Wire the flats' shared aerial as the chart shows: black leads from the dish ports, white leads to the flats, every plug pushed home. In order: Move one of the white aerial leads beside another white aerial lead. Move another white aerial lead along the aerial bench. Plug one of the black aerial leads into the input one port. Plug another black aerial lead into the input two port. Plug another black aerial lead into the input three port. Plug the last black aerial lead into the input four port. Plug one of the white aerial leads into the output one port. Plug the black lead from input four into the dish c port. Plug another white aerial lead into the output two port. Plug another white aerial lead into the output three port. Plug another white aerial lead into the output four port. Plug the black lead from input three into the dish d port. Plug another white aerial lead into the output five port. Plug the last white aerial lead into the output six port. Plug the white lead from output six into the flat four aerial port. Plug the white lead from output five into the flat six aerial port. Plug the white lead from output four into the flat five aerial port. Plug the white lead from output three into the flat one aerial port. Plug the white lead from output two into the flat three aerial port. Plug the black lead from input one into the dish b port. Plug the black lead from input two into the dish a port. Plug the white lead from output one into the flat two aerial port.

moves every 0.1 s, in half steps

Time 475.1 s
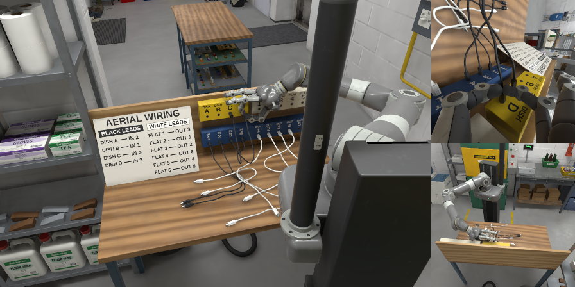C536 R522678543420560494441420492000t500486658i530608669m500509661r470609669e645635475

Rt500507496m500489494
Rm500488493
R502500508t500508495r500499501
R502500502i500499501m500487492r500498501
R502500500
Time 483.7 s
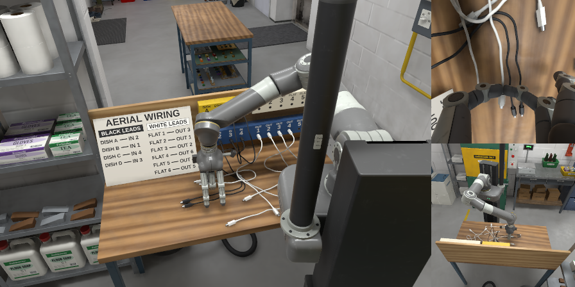C536 R487722486500600500513500401000t500487658i530607670m500509660r470606670e576610497

Rt500510493i500496502m500484490r500497502
Rt500511493i500496502m500483489r500497502
R500488500500502500500i500496502m500482489r500497502
R500464500496506499500i500497502m500482488r500497502
R500436500492510500500t500512492i500497502m500481488r500497502e520474498
R502408500488518500500i500497502m500480487r500497502e524464495
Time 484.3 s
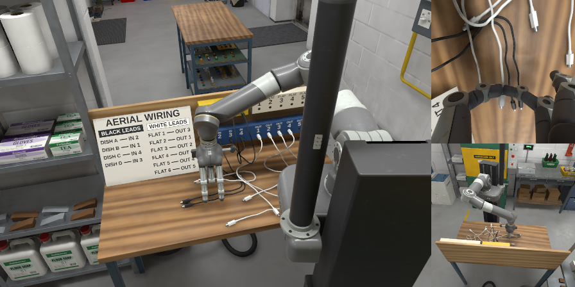C536 R487714486500600497509497400000t500488658i530601673m500509660r470602673e578607497

R506388499482524500500t500513492i500497502r500496502e533458493
R507374495473532499500t500513491i500497501m500479486e542466494
R511370492465538501500t500514491i500497501e552480496
R514370489460540506500i500497501r500497501
R516372489459540508500i500498501
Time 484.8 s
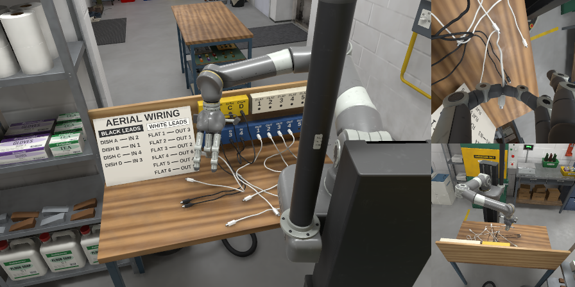C536 R489680484492596473479471406000t500488658i530597675m500509660r470597675e592598495

R516370487461540510500i500498501m500478485e570502492
R515370485467538511500r500499500e573506490
R519372484472536512500
R519372482476536513500
R519372482480534512500e563494479
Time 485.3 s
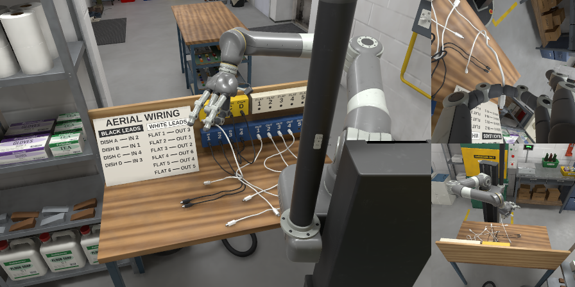C536 R493644479468583455454444431000t500488659i530595676m500509660r470595676e611596491

R519370482480534512500
R519372482480534514500
R520372480483534516500e558492472
R520370480485534515500e553492471
R525374481487532517500e555490467
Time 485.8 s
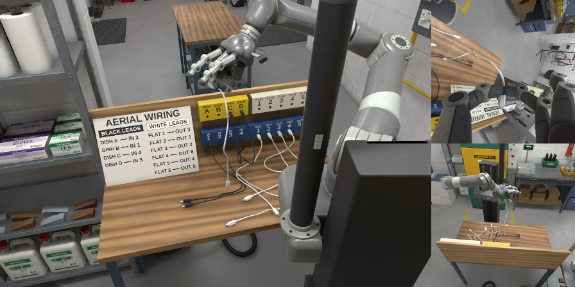C536 R498607474443571458444429457000t500488658i530595676m500509660r470595676e627593483

R533378483487534519500e562492461
R536404487489528514500
R521452494
R502490500498502502500
hold
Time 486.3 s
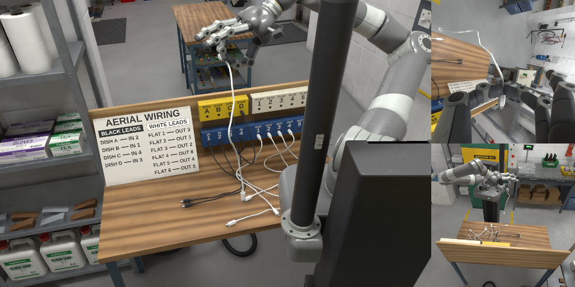C536 R503588471430562466444422473000t500488658i530595676m500509660r470595676e638590475

hold
hold
hold
hold
hold
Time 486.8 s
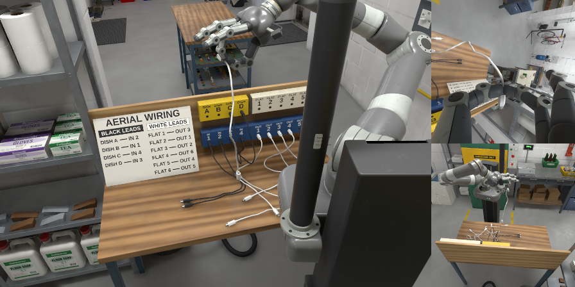C536 R503588471429562466444422473000t500488658i530595676m500509660r470595676e638590476

hold
hold
hold
hold
R547492503498508502500
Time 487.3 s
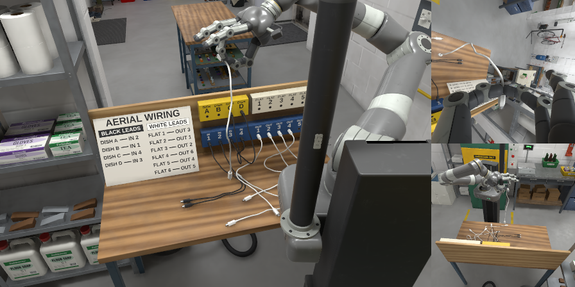C536 R503588471429562466444422473000t500488659i530595676m500509660r470595676e638590476

R595486508497516505500
R620492509499516504500e591546435
R618508509500512502500
R609520513500510498500
R611520513498508498500
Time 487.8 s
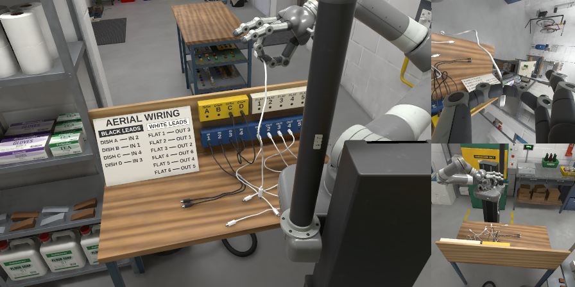C536 R532588474423559476444420481000t500488659i530595676m500509660r470595676e661602457

R615518512500508498500
R615520514500510498500e550540425
R609524515499510496500e543542428
R605532518499508496500
R591554525499506496500
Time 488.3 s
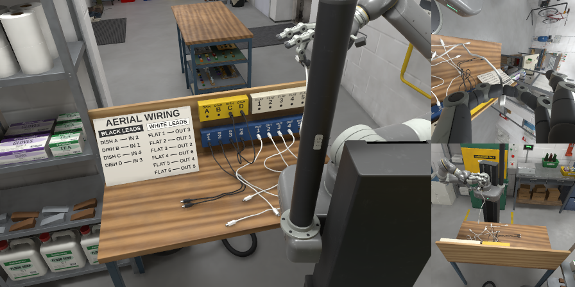C536 R563595478421559483442419486000t500488659i530595676m500509660r470595676e674615436

R570578533500504498500
R543594540
R523602544499500496500e502550491
R518604549
R520604557
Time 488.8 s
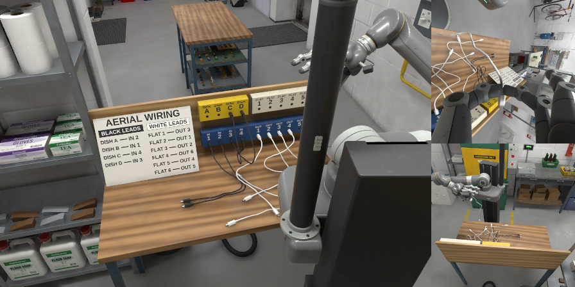C536 R575621489421559484442419488000t500488659i530595676m500509660r470595676e677629428

R524600569
R526598578e490524520
R527598582e485526529
R526600580e485524529
R525602577e485522529
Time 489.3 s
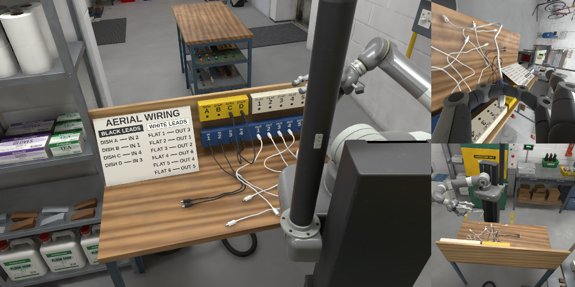C536 R583649510421559483442419488000t500488659i530595676m500509660r470595676e673637434

R523604573e483524530
R522608569e480528533
R521610565e478528533
R520608559e476526535
R517604556e473526538
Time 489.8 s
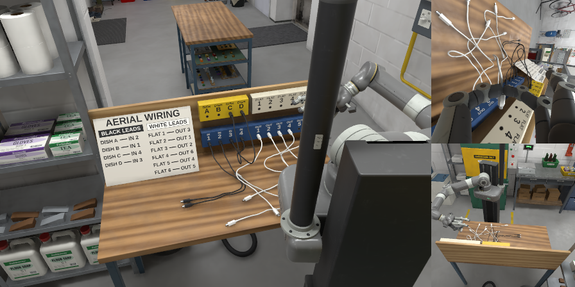C536 R589679528421559483442419488000t500488659i530595676m500509660r470595676e667645444

R514600550e472524536
R512598542500500498500e471522536
R512594538e467526537
R510586541e465524538
R502566540500500498500e464510544
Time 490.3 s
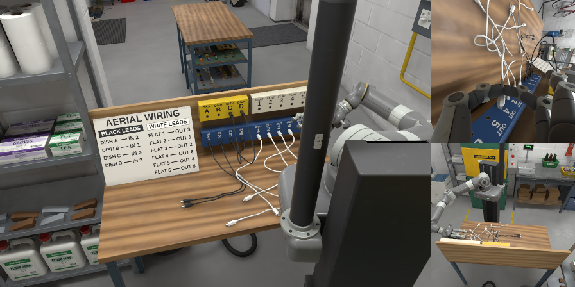C536 R593706541421559482442419488000t500488659i530595676m500509660r470595676e658652456

R498542541e467490547
R494524542e469482541
R493512536e472492532
R496506521
R499502506
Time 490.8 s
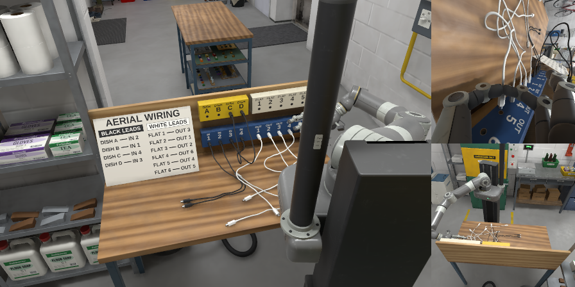C536 R592713550422559482442420489000t500488659i530595676m500509660r470595676e650650466

hold
hold
R499500506502496500500
R498498513504492499500
R497498515502494500500
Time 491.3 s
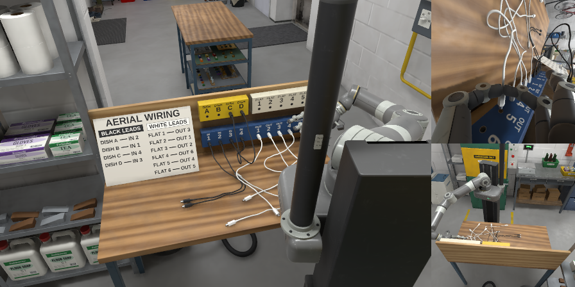C536 R592713551422560480442420485000t500488659i530595676m500509660r470595676e648649469

R496500513
R496500509
R496502509
R498502511502506500500
R501500514504512501500
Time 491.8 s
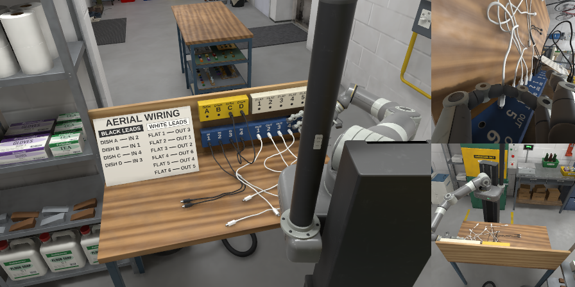C536 R591713554422560481442420486000t500488659i530595676m500509660r470595676e645648471

R503498516504512501500
R502498518504508501500
R498498521
R498498519
R502496518
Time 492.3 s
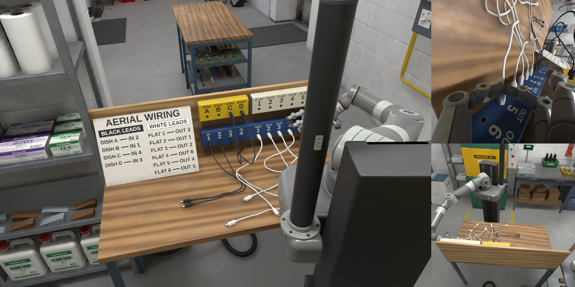C536 R591713556421560487442420487000t500488659i530595676m500509661r470595676e646650470

hold
R501498516502502500500
hold
R500498510
R501498506
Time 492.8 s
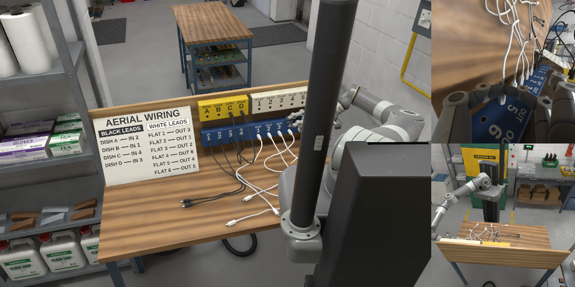C536 R591713556421560487441420487000t500488659i530595676m500509661r470595676e647650469

R503498504
R502498502
hold
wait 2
Rt500509493i500507496m500485489r500508497
Rt500499498i500520489m500499496r500520489
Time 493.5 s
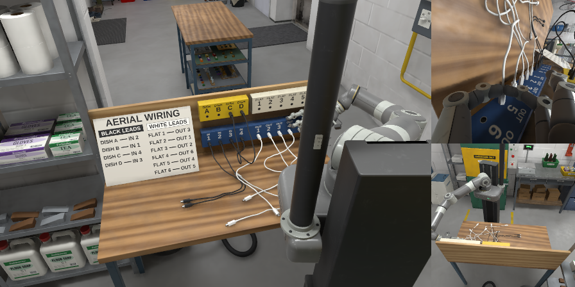C536 R591713556421560488441420487000t500488659i530596676m500509661r470596675e648650469

Rt500492500i500522487m500509499r500523486
Rt500490500m500511499r500518488
Rt500491500i500513489m500511501r500513489
Rt500496500m500505501
Rm500501500r500504496
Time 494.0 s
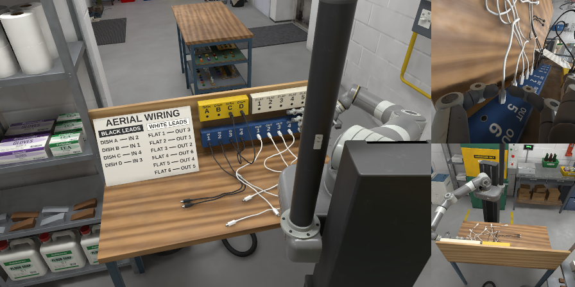C536 R592713557421560488441420487018t500479658i530622659m500520660r470622659e648650469

R502498498m500499500
R515490493
R528482486
R532476477501500496500e531488473
R524478469502500489500i500500501e540488464
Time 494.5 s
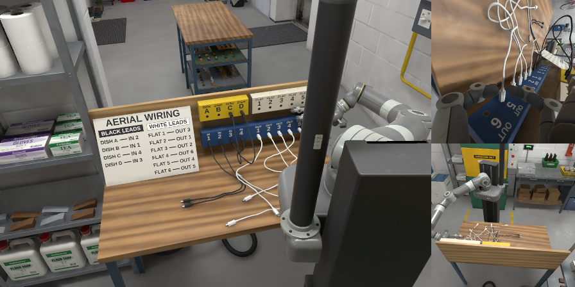C536 R596709554422561488440421487017t500479658i530624657m500519660r470624657e652648465

R504486456504498481500e546484454
R485496446505496473500i500500501e546478452
R476498440506496468500e540474457
R465498427506490466500e535468460
R452498414507484466500i500501499
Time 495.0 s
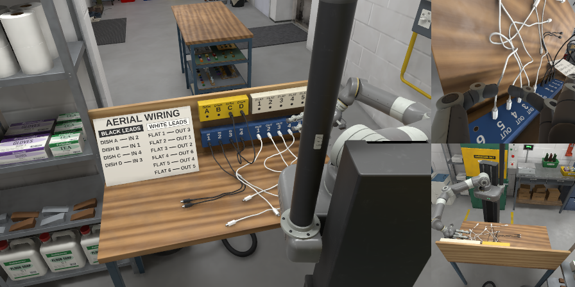C536 R593708538441580489422440480017t500479658i530623658m500519660r470624657e664641452

R440500412508478470500
R432500414505474475500e503464505
R429500418504470481500
R425500421504464487500
R423498421504464491500e478478535
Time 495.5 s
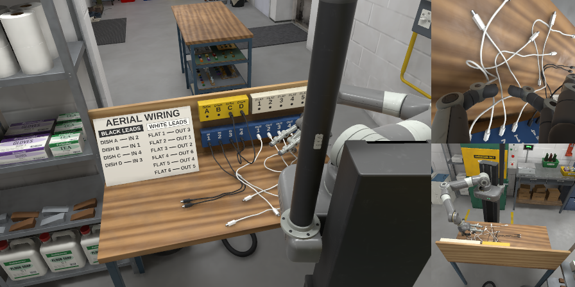C536 R574709514464592483420461455017t500479658i530623658m500519660r470624657e665631454

R424500423506464491500e476488535
R423500421506464491500e470484543
R423498421506464491500e465482548
R425500421506464491500e456484554
R425500421507466493500e446484558
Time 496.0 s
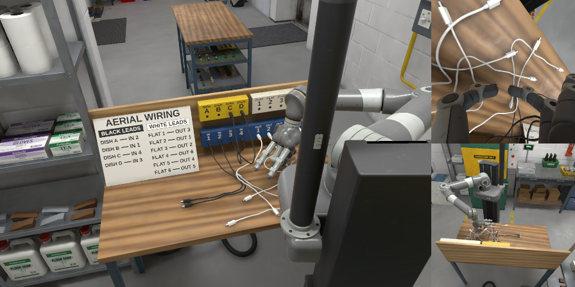C536 R553709492480596480437472428017t500479658i530623658m500519660r470624657e656627466

R423500421509466494500e440484559
R423500421509464494500e427488563
R425500421509464494500e417490565
R425500421511464494500
R425500419511460496500e390492563
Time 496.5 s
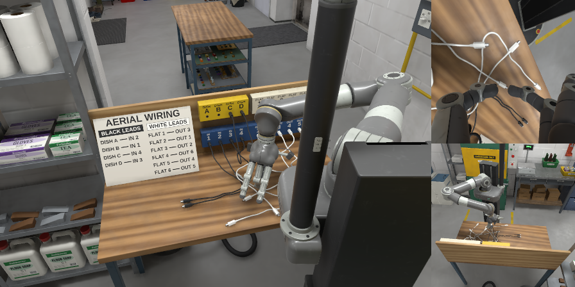C536 R532709471493599486464484408017t500479658i530623658m500519660r470624657e633622484

R425502419512452498500e381494558
R432508424512440500500e373482548
R439510430512432500500e373474537
R452510444513434502500e394480523
R465508456511440502500e415480513
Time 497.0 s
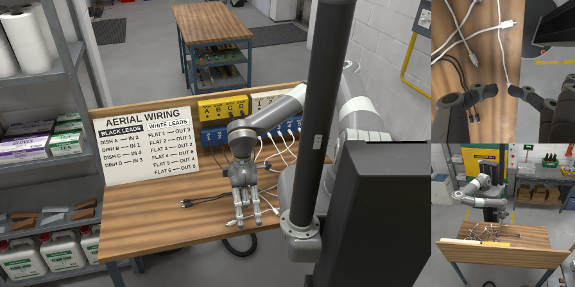C536 R514711452501600497520497402017t500479658i530623658m500519660r470624657e599617497

R478506470505454503500e446486505
R488504482502470502500e474492503
R495502493502486502500e486494501
Re496496501
hold
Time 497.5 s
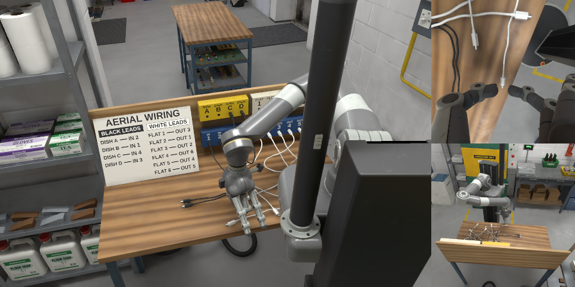C536 R510712447500600501544501410017t500479658i530623658m500519660r470624657e590614498

hold
R500522500
R500544500e492528502
R500556500e492540502
R500558500
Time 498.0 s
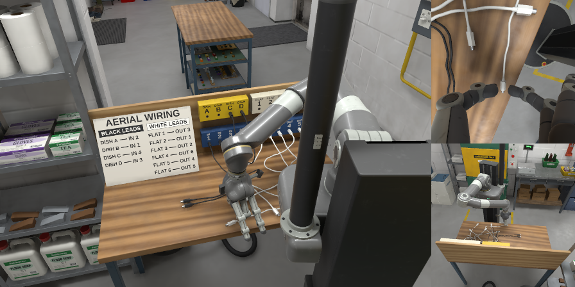C536 R510721447500600500544500410017t500479658i530623658m500519660r470624657e589620498

R500550500
R500538500
R502532500
R502526500e502522500
R500516500
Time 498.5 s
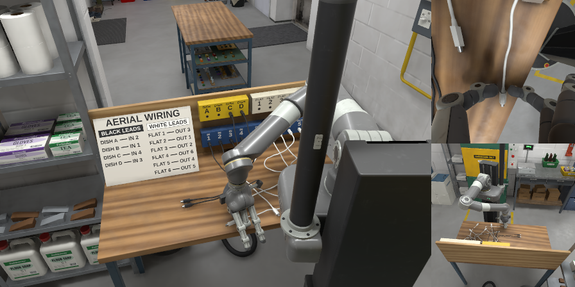C536 R510732447500600500544500410017t500479658i530623658m500519660r470624657e587626498

hold
hold
hold
Rt500505500m500495500
hold
Rt500505500m500495500
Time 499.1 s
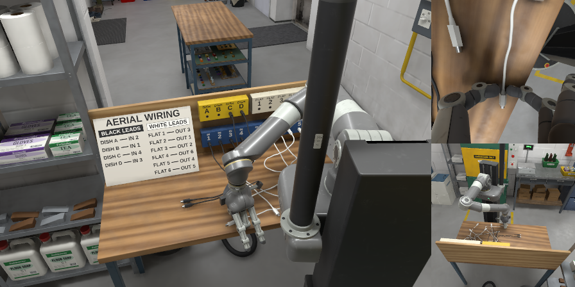C536 R510732447500600500544501410010t500482658i530623658m500515660r470624657e587627498

Rt500504500m500495500
Rt500504500m500495500
Rt500504500m500495500
Rt500504499m500495500
Rt500504499m500499500
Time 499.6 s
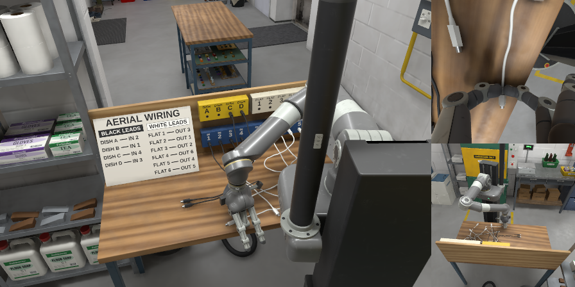C536 R510732447500600500544501410000t500486659i530623658m500510661r470624657e587627498

Rt500503498i500501499m500495497r500499501
Ri500499501m500494497r500497503
R500494500t500503498i500498501r500496504
R500486500t500503498i500498502r500495504
R500476500r500495504
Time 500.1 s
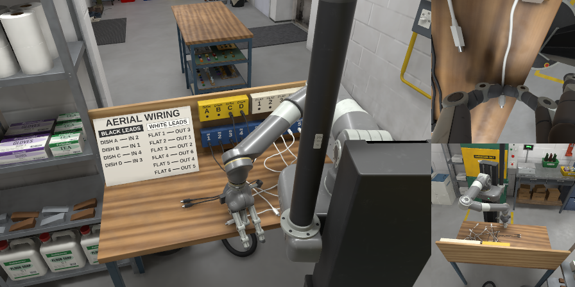C536 R510730447500600500544501410000t500487658i530621660m500510660r470620661e587626498

R500466500i500496503r500496503
R500462500i500499501
R500464500r500498502e510484500
R502476500i500499501
R502490500i500499500
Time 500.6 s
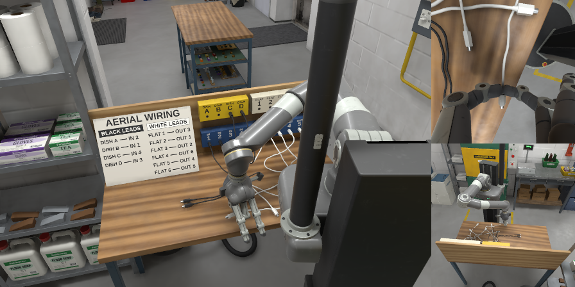C536 R511722447499600500544501410000t500487658i530619662m500510660r470617664e589620498

hold
hold
Ri500498501
R500488500498504498500
R498464500496508499500
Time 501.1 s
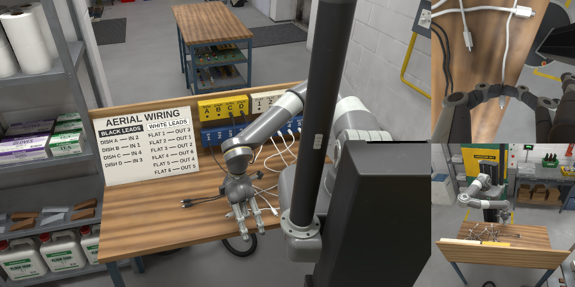C536 R510720447500600499542499409000t500487658i530616663m500509660r470616664e589620498

R500434502493514497500e522476498
R500404502489522496500e532468496
R501386506482530493500e542468494
R505376513472540491500e557480491
R505372517464546493500e569494488
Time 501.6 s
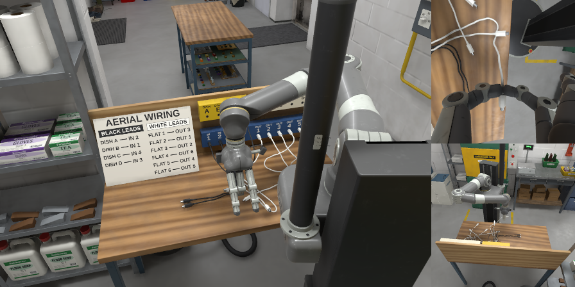C536 R511690449502598482514481403000t500487658i530616664m500509660r470616664e600612496

R506370521460548496500e569508486
R506370521459550500500e568516482
R507372523462548503500e567516480
R509372523466546505500e564520481
R509372525471544506500e555514481
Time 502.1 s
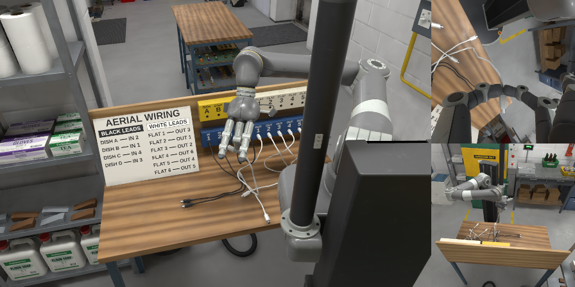C536 R513654454483587453473450418000t500487658i530616664m500509660r470616664e619615491

R509374525475542507500e549506480
R509372523477542509500e543506481
R509372523480542510500e537502482
R509374525482542512500e535494481
R509374525482540514500e533492481
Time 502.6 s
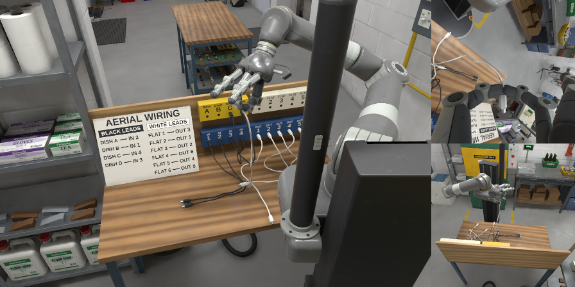C536 R515618461455574450451433444000t500487658i530616664m500509660r470616664e631615486

R509370523485540515500e526490485
R515372524485542515500e529490482
R525378526485542517500e543486471
R527408521491532514500e546478466
R514458511495516507500
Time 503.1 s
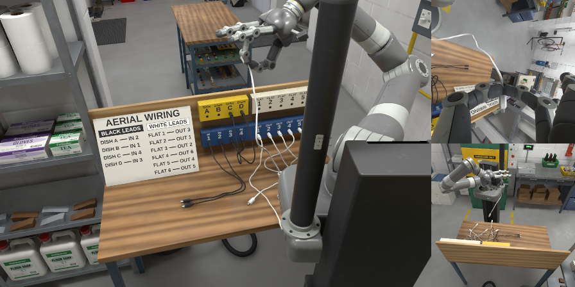C536 R520588467431563463445422470000t500487658i530616664m500509660r470616664e640609479

R501492504
hold
hold
hold
hold
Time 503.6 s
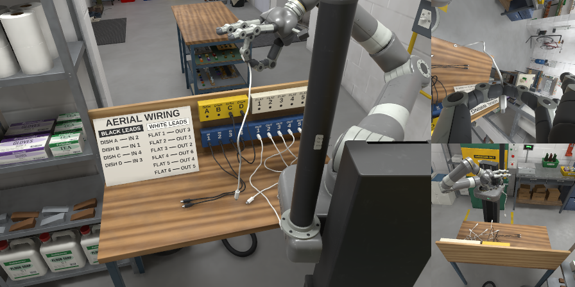C536 R520588467431562463445422471000t500487658i530616664m500509660r470616664e641609478

hold
hold
hold
hold
hold
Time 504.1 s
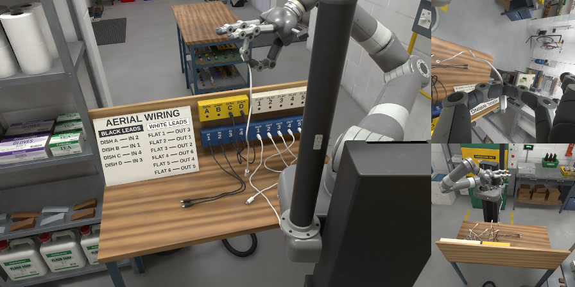C536 R519588467431562463445422471000t500487658i530616664m500509660r470616664e641609478

hold
hold
R545490511498510502500
R592484522499520504500
R617494524499520504500e580534431
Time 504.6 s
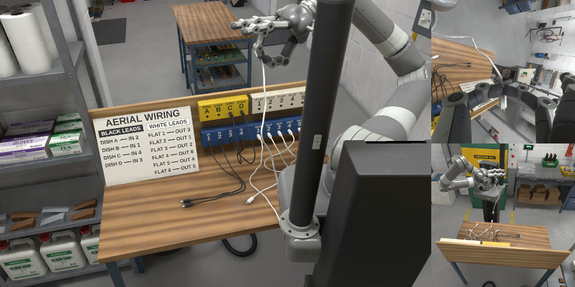C536 R533586470426560469445420476000t500487658i530616664m500509660r470616664e650611472

R615510522498514502500e568542433
R607518524500512498500e564540430
R608518521500512498500e557532428
R612518519500512498500e554524424
R611520523500512498500e546520424
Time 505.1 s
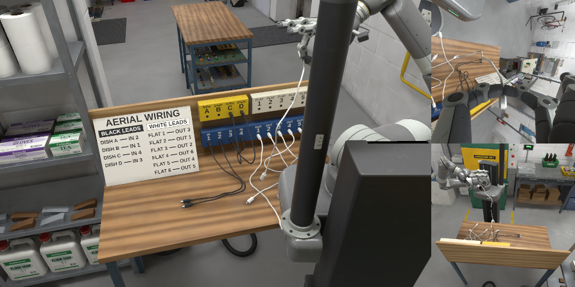C536 R564591476422559479443419484000t500487658i530616664m500509660r470616664e667623451

R607524526499512496500e539518427
R603534526499510496500e537514421
R586556532500508498500e537498411
R567578538500506498500e531486412
R541594541e517510444
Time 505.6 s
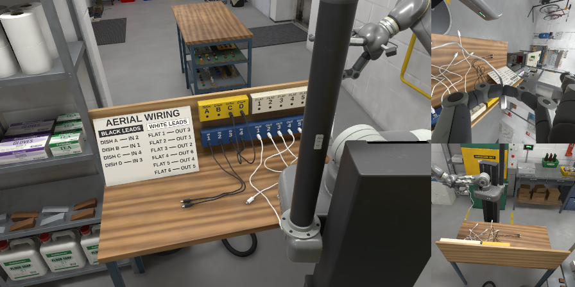C536 R587606485421559485442419489000t500487658i530616664m500509660r470616664e677626428

R523602544e504536479
R517604554e497542496
R516602560e495532505
R518600570501502496500e493524514
R522598579e490522522
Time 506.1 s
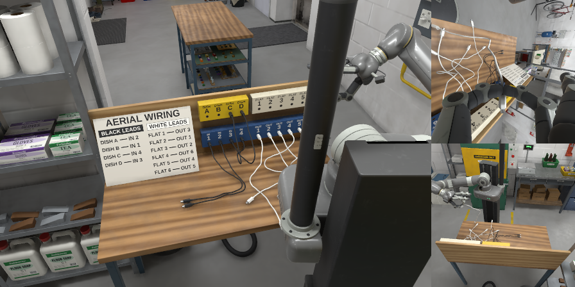C536 R592635501421559485442419489000t500487658i530616664m500509660r470616664e676636427

R525598583e488516531
R524600581e485518536
R521602575e483518536
R520606571e481522536
R520608569e479524537
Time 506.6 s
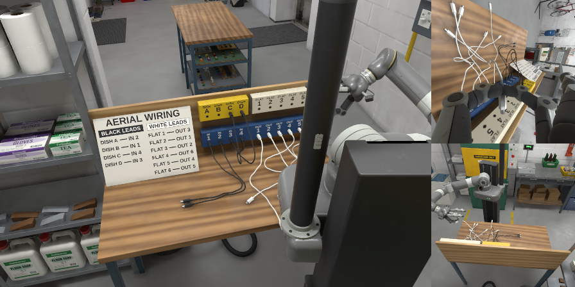C536 R599664523421559485442419489000t500487658i530616664m500509660r470616664e671642437

R517610566e477524537
R516608560e475520540
R515604554e471526540
R514598548500500498500e468524543
R511596543e467520541
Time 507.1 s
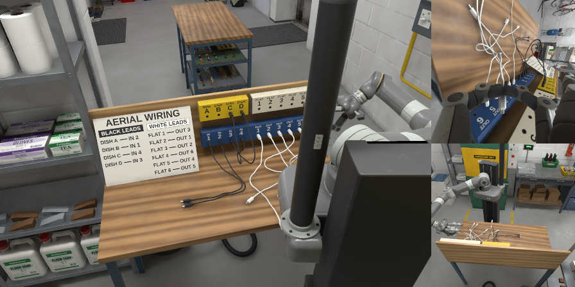C536 R604693538421559483442419489000t500487658i530616664m500509660r470616664e664649449

R508594541e465520542
R506586540502500498500e464510546
R502564540e465496550
R498542543
R494524542
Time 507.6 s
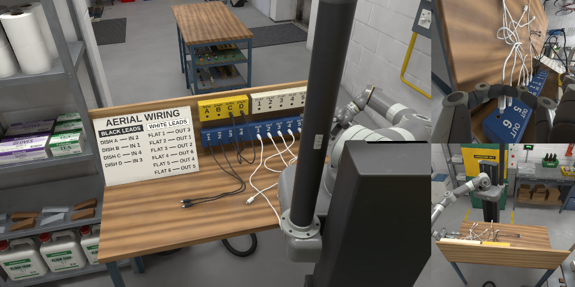C536 R605712549421560483442420489000t500487658i530616664m500509660r470616664e653650463

R493514534
R494506522
R497500507500500500500
R500498500i500499501
Ri500497502r500499501
